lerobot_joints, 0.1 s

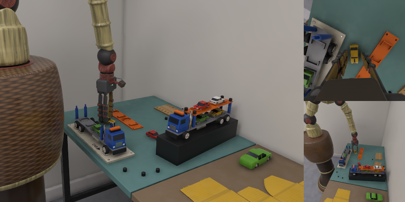R joints -8 31 56 80 1 13 -101, 506 65 38, 0 0 -100, 96 30 0, 48. Torso joints 399. Base. Camera -354 -944 573, 72 62 -33, 66 -75 4
{"j1.pos": -7.6, "j2.pos": 31.2, "j3.pos": 55.9, "j4.pos": 80.0, "j5.pos": 1.1, "j6.pos": 12.6, "j7.pos": -100.7, "grip.pos": 36, "t1.pos": 399.1, "forward.pos": 0.0, "left.pos": 0.0, "turn_left.pos": 0.0}

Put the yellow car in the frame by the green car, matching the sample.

{"j1.pos": -7.6, "j2.pos": 32.5, "j3.pos": 56.2, "j4.pos": 79.1, "j5.pos": 1.2, "j6.pos": 11.5, "j7.pos": -100.7, "grip.pos": 36, "t1.pos": 399.2, "forward.pos": 0.0, "left.pos": 0.0, "turn_left.pos": 0.0}
